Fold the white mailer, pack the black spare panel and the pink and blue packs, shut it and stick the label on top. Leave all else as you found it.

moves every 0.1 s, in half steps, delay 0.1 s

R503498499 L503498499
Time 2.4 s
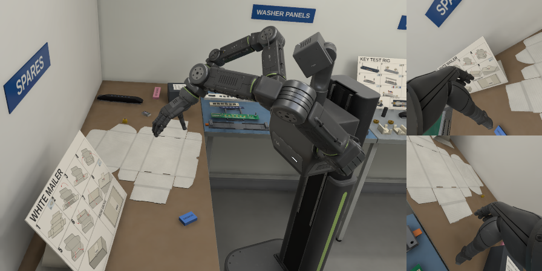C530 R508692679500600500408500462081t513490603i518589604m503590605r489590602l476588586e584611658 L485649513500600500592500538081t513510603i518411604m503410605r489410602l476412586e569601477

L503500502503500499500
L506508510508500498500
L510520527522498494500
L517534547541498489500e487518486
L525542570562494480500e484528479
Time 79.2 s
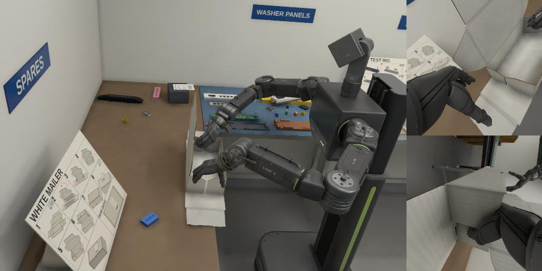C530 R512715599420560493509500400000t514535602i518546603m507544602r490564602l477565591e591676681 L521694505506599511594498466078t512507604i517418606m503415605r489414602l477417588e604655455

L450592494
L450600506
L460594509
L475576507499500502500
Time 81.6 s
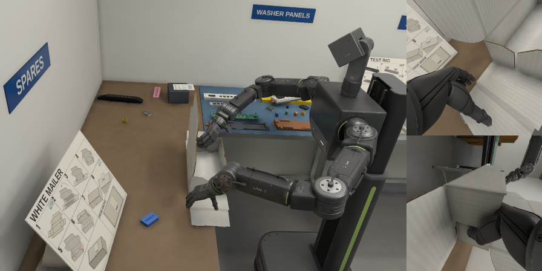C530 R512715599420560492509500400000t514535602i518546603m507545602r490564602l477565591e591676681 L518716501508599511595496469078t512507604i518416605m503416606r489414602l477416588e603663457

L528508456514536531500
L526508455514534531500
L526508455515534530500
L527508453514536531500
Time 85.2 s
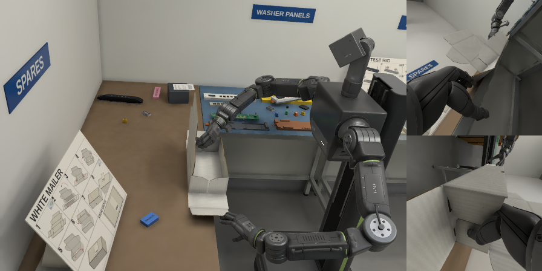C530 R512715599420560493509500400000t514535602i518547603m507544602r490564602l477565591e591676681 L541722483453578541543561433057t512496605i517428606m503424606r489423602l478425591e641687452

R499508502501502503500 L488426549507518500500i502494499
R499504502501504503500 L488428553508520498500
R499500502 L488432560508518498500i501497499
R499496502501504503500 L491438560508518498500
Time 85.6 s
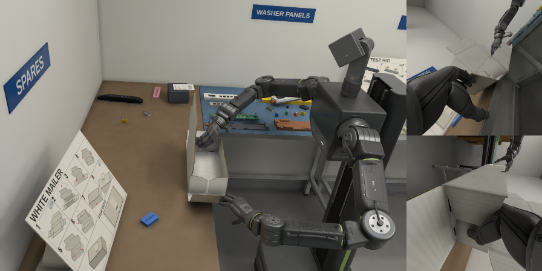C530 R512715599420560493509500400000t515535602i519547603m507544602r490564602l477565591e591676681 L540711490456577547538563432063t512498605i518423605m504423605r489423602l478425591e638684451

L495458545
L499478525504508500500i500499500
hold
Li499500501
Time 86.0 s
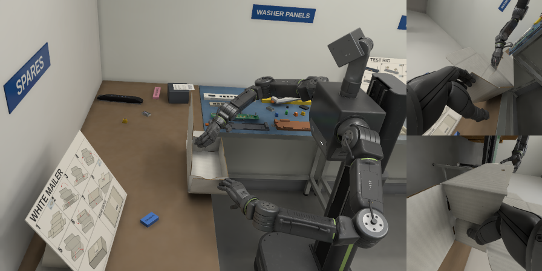C530 R512715599420559495507500400000t515535602i519547603m507545602r490564602l477565591e591677681 L538702499462575554533565432063t512498605i519421605m504423605r489423602l478424591e633683451

L502498501500500500500
Li499500500
hold
Li500500499
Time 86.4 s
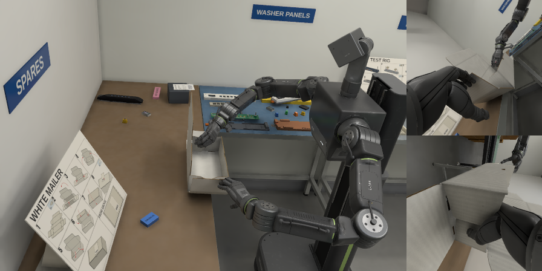C530 R512715599419559495507501400000t515535602i519547603m507545602r490564602l477565591e591677681 L538701499462575554533566432063t512498605i517423606m504423605r489423602l478424591e633684451

R502500501499502502500 L495498513504506500500i501500500
R502500501499506502500 L482494531516516500500
R503500499499508502500 L468490551525524501500
R503500499500510500500 L460488565530530501500i500499500e415550552
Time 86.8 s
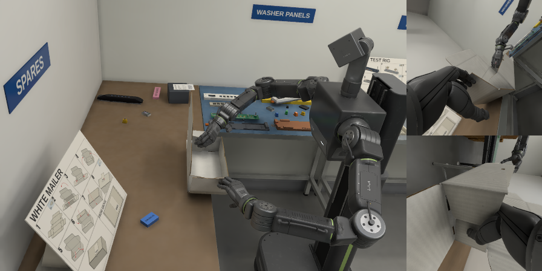C530 R512715599419559496506501400000t515535602i519547603m507545602r490564602l477565591e592678681 L537701501464573557531567433062t512498605i518424605m504423605r489423602l477424591e631686452

R503500499500510500500 L460488574530530501500m499500501
R502500501500512500500 L462494578526530503500i500498500
R502500501499512502500 L466500580520530505500
R502498501499512502500 L466504580511530504500
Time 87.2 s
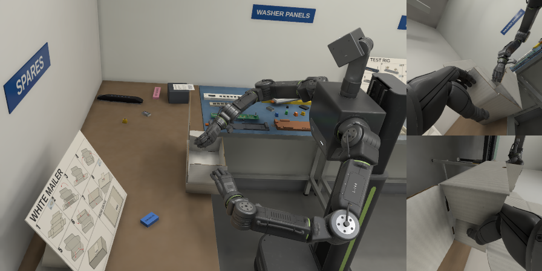C530 R512715599419559500500501400000t515535602i519547603m507545602r490564602l477565591e592680680 L531699513475562574520578441062t512498605i518424605m503423605r489423602l477424591e617694462

R502498501499512502500 L466508580497528501500
R500498500499510502500 L468512576481526496500
R502500501499508502500 L475510559477520496500
R502500501 L486506536480512498500
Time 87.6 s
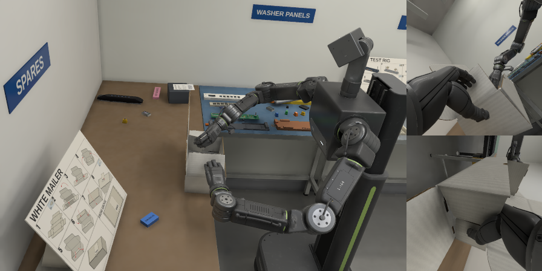C530 R512715599419559506493500400000t515535602i519547603m507545602r490564602l477565591e593683679 L526701526488560579509580440063t512498605i518422605m503423606r489423602l477424591e604696472

R502500501500504500500
L500500504496500500500i500501500
hold
Lm501498500
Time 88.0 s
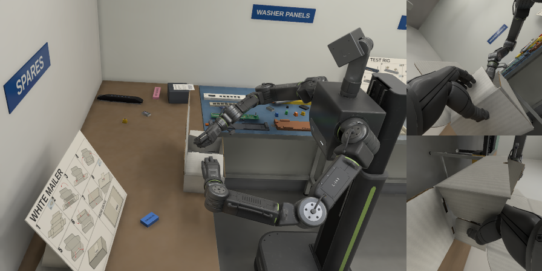C530 R512715599419559508491500400000t515535602i519547603m507545602r490564602l477565591e593684678 L524702530493567574506574434062t512498605i518423605m503424605r489423602l477424591e599694475

L502500504498498499500t500498500i500502500m500502500r500502500l500503501
L506506510489492498500t500495500i500505500m500505500r500505500l500505501e511494485
L506514517479486497500l500505500e518490476
L506520517470488496500t500496500i500505500m500505500r500505500l499502499
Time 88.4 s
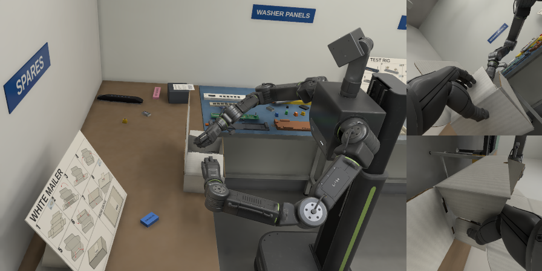C530 R512715599419559508491500400000t515535602i519547603m507545602r490564602l477565591e593684678 L524702530492568573507574433059t512496605i518425605m503425605r489425602l478427592e599693474

L502520513466496494500t500496500i500505500m500505500r500505500
L500518507466504494500t500496500i500505500r500505500
L498518503466508494500t500496500i500505500m500505500r500505500l500502499
L498518503465508496500t500501500i500505500m500505500r500505500l500505500
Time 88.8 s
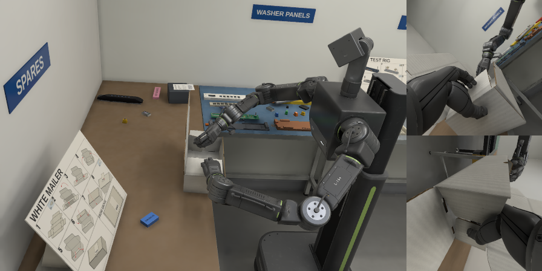C530 R512715600419559508491500400000t515535602i519547603m507545602r490564602l477565591e593684678 L524705532490578561512562423051t513492605i518429605m503427605r489431602l477430592e600690471

L498518503465508496500t500495500i500503500m500502500r500501500l500502500
L498518503465508496500t500493500i500503500r500501500
L498518503465508496500t500491499i500504499m500501499r500501500l500501500e472464505
L498520503465508496500t500493499i500505499m500503499l500503500e470460504
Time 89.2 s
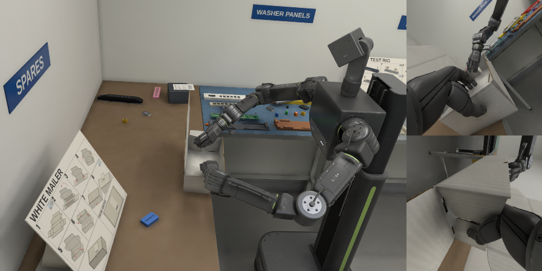C530 R512715599419559508491500400000t515535602i519547603m507545602r490564602l477565591e593684678 L524709532495590543509543410043t513487605i518432605m503430605r489434602l477433591e596686472

L498522503467508497500i500506500m500504500r500502500l500504500e471462506
L499524502470508496500t500496500r500502500l500503500e473470510
L499524502473508498500i500505500m500503500r500502500l500503500e477476512
L500524500478506499500t500496500m500503500r500502500l500503500e481480510
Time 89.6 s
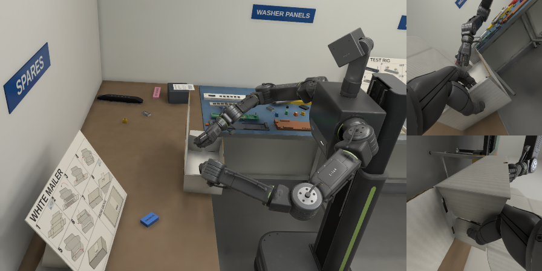C530 R512715599419559508491500400000t515535602i519547603m507545602r490564602l477565591e593684678 L524712532498597526505526403033t513481604i518437605m503434605r490436602l477437591e591680472

L501522498479504500500t500496500i500504500m500503500r500502500l500503500e484482507
L501522498479502500500t500494499i500505500m500503500r500501500e487486506
L501522498482500499500t500493499i500506500m500503500r500501500l500502500e489490507
L501520498487500499500t500492498i500506499m500504499r500501500l500503500
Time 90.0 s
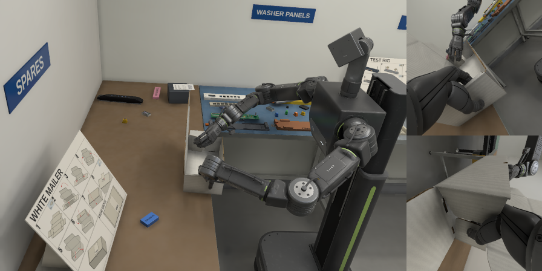C530 R512715600419559508491500400000t515535602i519547603m507545602r490564602l477565591e593684678 L523716531500599513503513401026t513477604i518440605m503438605r490438602l477440591e589677473

L502518497t500492498i499507499m500504499l500503500
L503516495t500491498i499508499r500501500l500503500
L502516492t500491498m500504500r500502500l501501500
R501500498 Lt501490498i500510498
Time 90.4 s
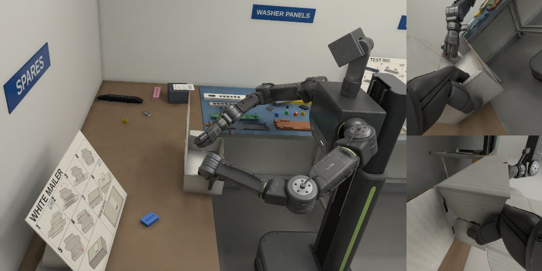C530 R512715600419559508491500400000t515535602i519547603m507545602r490564602l477565591e593684678 L523717531500600507503507400021t513474603i517441605m503440604r490439602l476442592e588676474

Lt501489497i500511497m500505499l501501500
Lt502487496i500510498r500502500
L501516494
Lt502485495i499511498r500503499
hold
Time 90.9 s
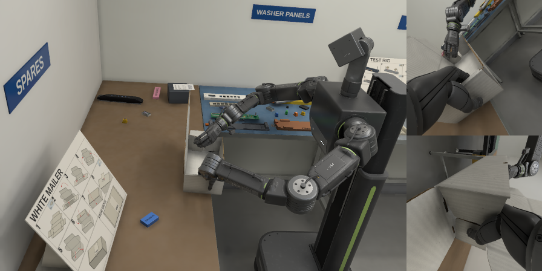C530 R512715600419559508491500400000t515535602i519547603m507545602r490564602l477565591e593684678 L523717531499600508502508400020t513473603i517441605m503440605r489440602l477442592e588676474

Lt502484494i499512497m500506499
Lt502483493i500513496
R501500498500498500500 L498512492505500499500t502482493i500514496m501507498
L493506489519504499500t502481492e498504503
R501500498500496500500 L485500487532506500500e496506507
R501500498500496500500 L481494485539506500500t502480492i499516496m500508498e493508512
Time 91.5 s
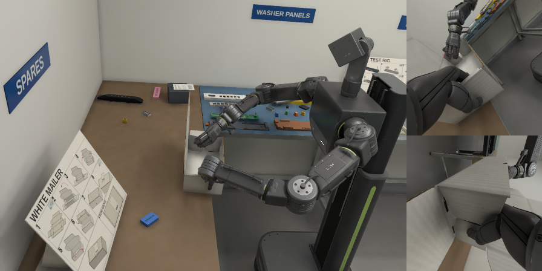C530 R512715600419559507492500400000t515535602i519547603m507545602r490564602l477565591e593684678 L523717530500599513501513401019t514472602i518441605m504440605r489440602l477442592e588676474

R501500498500496500500 L481492489535506499500t502478491i499517496m500509498r500504499e490506517
L490490494523502500500i499517495m500509497l500503500
Lt502478490i499516495r500503500
L502494501t503477489i499514495m500506498l500503500
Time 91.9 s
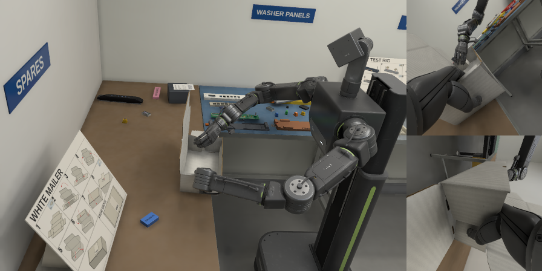C530 R512715599419559505494501400000t515536602i519547603m507545602r490564602l477565591e593683679 L520717529502596529498529404012t513470602i518446605m504444604r489443601l477441592e587677476

Lt503476489i500512496m500504499r500502500l500504500
Lr500502500
Lr500503500
hold
B500501500
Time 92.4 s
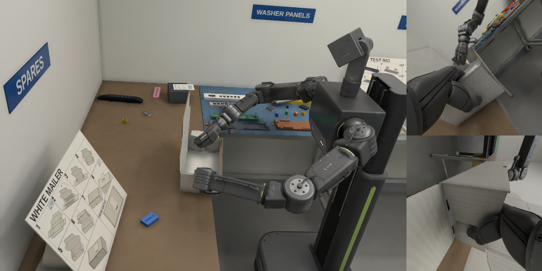C530 R512715599419559505494501400000t515535602i519547603m507545602r490564602l477565591e593683679 L520716529502596530497530405011t513470603i518447605m504446604r489445602l477442592e587677476

Lr500503499l501504499 B500507500
B500519500
L502498497504498500500 B500533500
Ll500502500 B500546501
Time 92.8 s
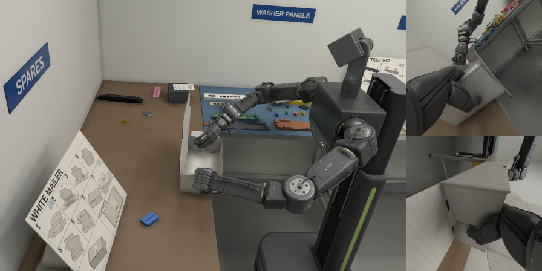C530 R512715598419559505494500400000t515535602i519547603m507545602r490564602l477565591e593683676 L520716527502596529497529404010t513470603i518448604m504446604r489446602l477443591e587677473

B500556501
B500563501
B500566500
Lm500502499 B500566500
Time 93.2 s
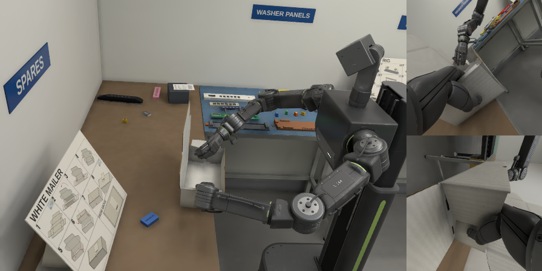C530 R513715578419559505494501400000t515535602i519547603m507545602r490564602l477565591e594683654 L521716508502596530497530405009t514469603i518448604m504447604r489446601l477443591e589677451

B500562500
B500556501
B500547501
B500535500
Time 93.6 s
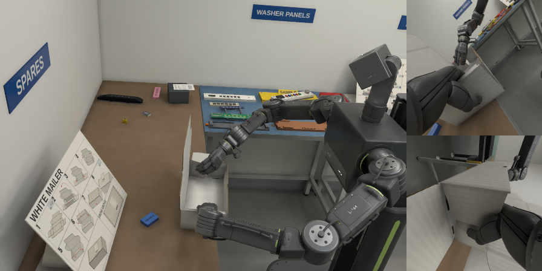C530 R515715548419559505494501400000t516536602i519547603m507545602r490564602l477565591e595683629 L523716478501595530497530405009t514470603i518449604m504447604r489446601l477443591e590677426

B500521500
Lt502476488 B500508500
Lr501503499
L501496503
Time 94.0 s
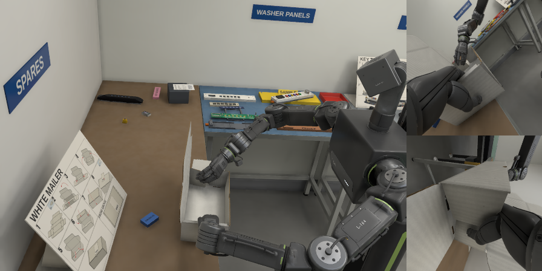C530 R515715538419559505494501400000t516536602i519547603m507545602r490564602l477565591e596683618 L524717468502595530497530405009t514470603i518449604m504447604r489446601l477443591e591677415

hold
Lr500502500
hold
hold
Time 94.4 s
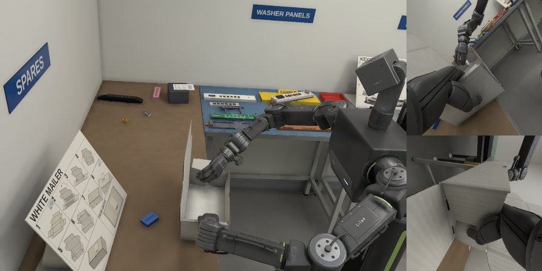C530 R515715539419559505494500400000t516536602i519547603m507545602r490564602l477565591e596683619 L524716469501596529497529404009t514469602i518449604m504447604r490447601l477443591e591677416

Lr500503499
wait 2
R503498499 L502500501486500501500e493484500
L502502504471500502500e487466499
L503504506460500502500
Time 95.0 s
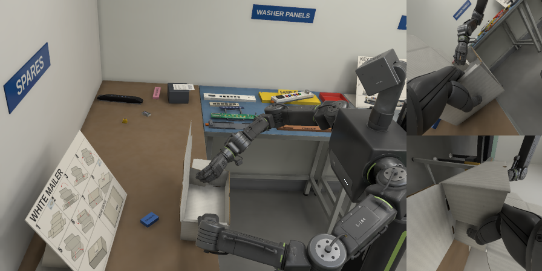C530 R515715539419559505494501400000t516536602i519547603m507545602r490564602l477565591e596683619 L524716468501596528497528404009t513469602i518449604m504447604r490447602l477443591e591676416

L503506506460498502500t502475488i499514495m500505499r501504499l500502500
L501504505469498501500l500501500
hold
Lt503475487
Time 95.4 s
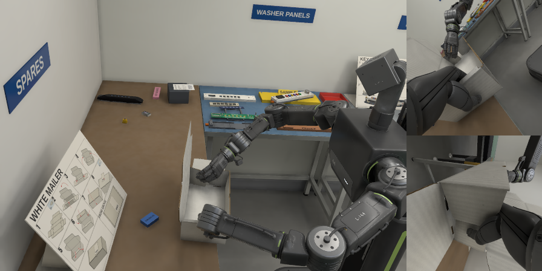C530 R515714539419559505494500400000t516536602i519547603m507545602r490564602l477565591e596683619 L524717469500600506497506400007t513468603i518449604m504447604r490447601l478446591e589670416

hold
hold
L503516499507502500500t502481492i499510497m500502500r500502500
L503526499514504499500t501486494i499507498m500500501r500501500
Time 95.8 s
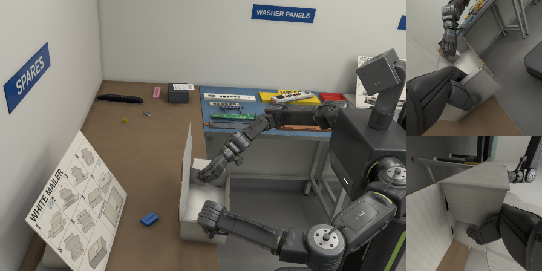C530 R515715539419559505494500400000t516536602i519547603m507545602r490564602l477565591e596683619 L524717468500600504497504400005t513467602i518450604m504449604r490448601l478446591e588669416

L503524499t500491496i500504499r500501500
R500500500 Lt500493498i500503500m500499501l499499500
L502520501t501495499i500504499m500501499r499500500
Lt501497500i500504499
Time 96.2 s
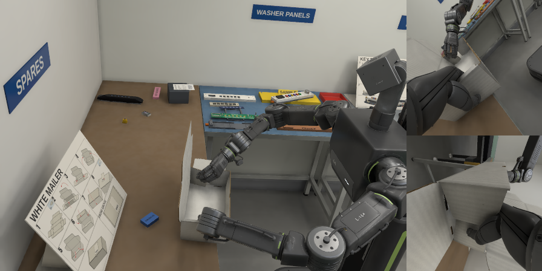C530 R516714539419559505494500400000t516536602i519547603m507545602r490564602l477565591e596683618 L524718468500600510495510401005t513466602i518449605m503448605r490448601l477445591e589671416

Lt501498500i500503499m500501499
Lm500499500
Lt500498500i500501500
L503506502t501490496i499505498m500502499
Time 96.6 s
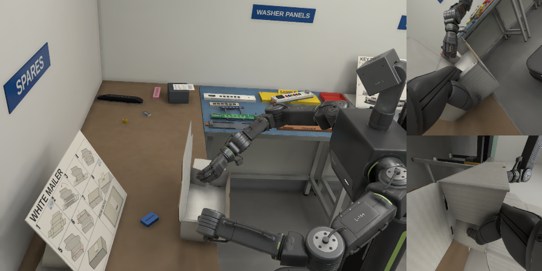C530 R515714539419559505494500400000t516536602i519547603m507545602r490564602l477565591e596683618 L523719468500600510495510401006t513467602i518450604m503448604r489448601l477445591e589672417

L503498502t502480490i499511496m500505498r501502500l500501500
L502492501507500500500t503476487i499513495m500506498
L503492499519500499500i500514495m500506498r500503499
L502492497529500498500t503477488r500504499
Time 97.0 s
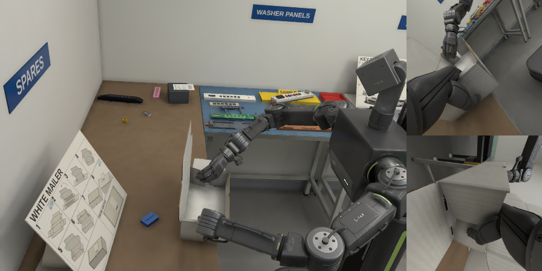C530 R515715539419559505494501400000t516536602i519547603m507545602r490564602l477565591e596683619 L523719469500599511495511401004t513466602i517450604m503449604r490448602l477445591e589672416

L503494495535500499500
Lt503475487
L501496498506498501500i499511495m500503498r500501500l501502500
L501498503486496501500i499509496m500501499l501502500e494484499
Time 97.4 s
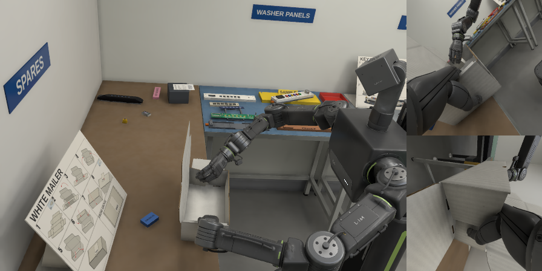C530 R515714539419559505494500400000t516536602i519547603m507545602r490564602l477565591e596683619 L524719468502597524494524403005t514469603i518453604m503451604r490451601l476443591e590675416

L501500505474496501500
L501500505477496500500t503473485i499511495m501502499r500501500
Lt503474486m501504499r500503499
Lt502476486i498514494m500505498l499501500
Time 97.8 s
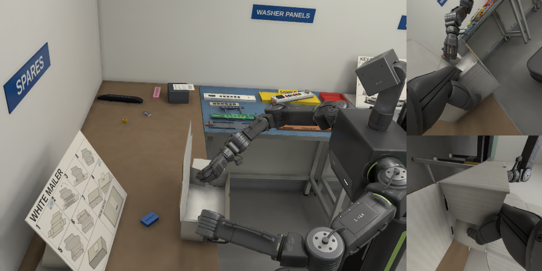C530 R515715539419559505494501400000t516536602i519547603m507545602r490564602l477565591e596683619 L524719469500599511494511401004t514466602i519450605m504449604r489449602l478445591e589672416

hold
hold
L502512504500500500500t502479489i500512495m501504498
L502526504t502482491i501510496m501503499r501503499
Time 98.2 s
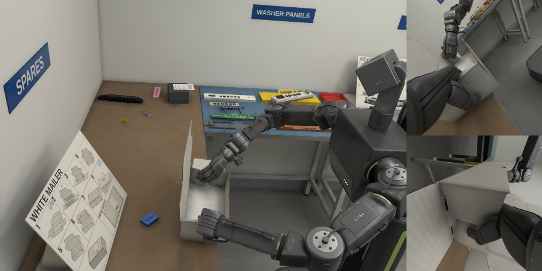C530 R515715539419559505494501400000t516536602i519547603m507545602r490564602l477565591e596683619 L524719468500599510495510401004t513466602i516450605m503449604r489449602l477446591e589672416

L502534504t502483493i501509497
L502540504t502484493i500507497m500501500r500501500
L502540504t502486494i499508497m500502499
Lt502487495m500502500
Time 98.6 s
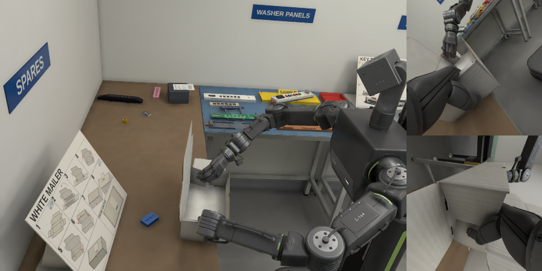C530 R516714539419559505494500400000t516536602i519547603m507545602r490564602l477565591e596683618 L524720469499599511495511401004t513467602i518451604m504449604r490449602l476446591e588672417

Li500507498
Lt502488496i500507498
hold
hold
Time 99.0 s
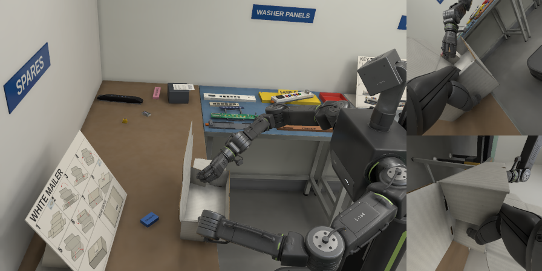C530 R516714539419559505494500400000t516536602i519547603m507545602r490564602l477565591e596683618 L523721469499599511495511401004t513467602i518451604m504449604r489449602l476446591e588673417

hold
L503516502t501494498i500503499m500501499r500501500
L503496502t500499500i500501500m500501500r500501500
L502464504t500501500i500499500m500499500r500499500l500499500e498474492
L502432504t500501500i500498500m500498500r500498500l500498500e495454488
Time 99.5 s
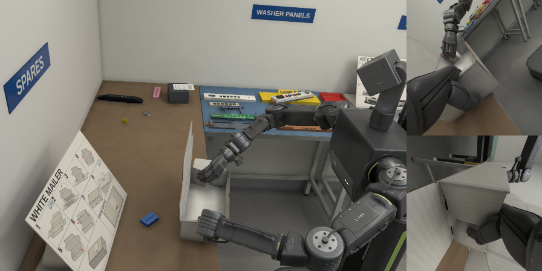C530 R516715539419559505494500400000t516536602i519547603m507545602r490564602l477565591e596683618 L524720469500599510495510401005t513468602i518450604m504449604r489449602l476446591e588673417

L503398502t500501500i500498500m500497500r500497500l500497500e493428484
L505386496t500502500i500497500m500497500r500497500l500496500e495424485
L504410472t500511501i500491501m500491501r500491500l499493501e500434484
L500446452t500518501i500486501m500486501r500486500l501487500e504454486
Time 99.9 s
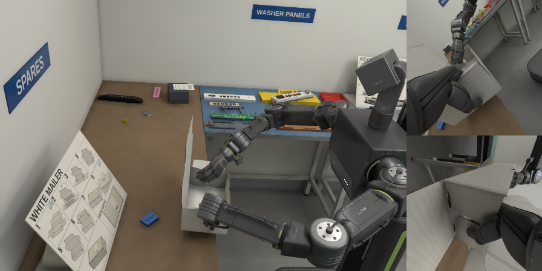C530 R515714539419559505494500400000t517536602i519548604m507544602r490564602l477565591e596683619 L524707469500600510495510401013t513472603i518447604m504446604r489446602l476442591e588663414

L499478453t500518501i500488501
Lt500510501i500492500r500493500
Lt500502501
hold
